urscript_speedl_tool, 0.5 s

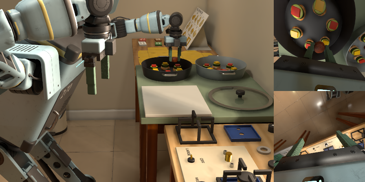R -100 318 883, 0 100 0, 19 0 98, 110. L 200 529 1824, 0 100 0, 99 0 13, 34. Base. Camera 629, 0 36 93, 100 0 0

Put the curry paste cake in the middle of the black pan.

speedl(in_tool([0.000, 0.000, 0.000, 0.00, 0.00, 0.00]), a=5) # right
rq_move(0) # right
speedl(in_tool([0.066, -0.062, 0.028, 0.00, 0.01, 0.46]), a=5) # left
rq_move(180) # left
set_base([0.000, 0.000, 0.000])
